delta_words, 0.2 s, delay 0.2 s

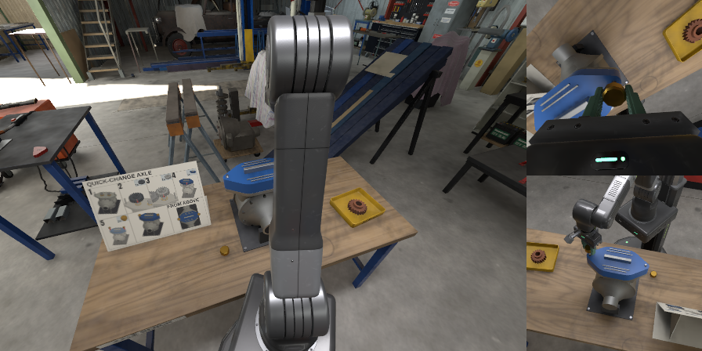R 104 451 628, 0 100 -1, 98 0 -20, 37. Camera 793, 0 67 74, 100 0 0

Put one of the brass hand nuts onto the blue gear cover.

R down 15 ccw 1 close 10
